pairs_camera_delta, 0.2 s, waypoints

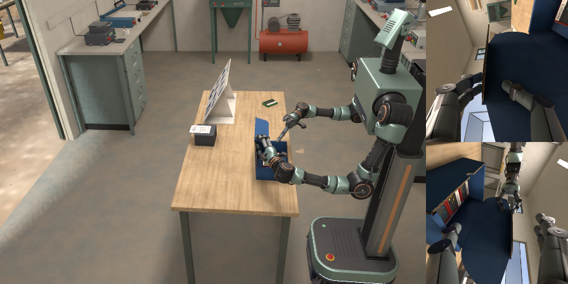R 357 -57 1843, -58 51 -64, 17 -69 -70, 126, tips 0 -73 146, 12 74 147, -12 74 147. L 214 6 1682, -37 -53 77, -14 85 52, 30, tips 0 17 143, 12 -30 147, -12 -31 148. Base. Camera 1955, -4 -83 -56

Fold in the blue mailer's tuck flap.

R: position x=+0 y=+7 z=+7 rotation rx=-0.2 ry=+0.9 rz=-1.2 thumb thumb_x=+0 thumb_y=-22 thumb_z=-12 index index_x=+0 index_y=-1 index_z=+0 middle middle_x=+0 middle_y=+0 middle_z=+0 | L: position x=-2 y=+6 z=+7 rotation rx=-0.7 ry=+0.3 rz=-0.5 grip=-15 thumb thumb_x=+0 thumb_y=+0 thumb_z=+1 index index_x=+0 index_y=+12 index_z=-2 middle middle_x=+0 middle_y=+15 middle_z=-3 | base forward=+0 left=+0 turn_left=+0.0
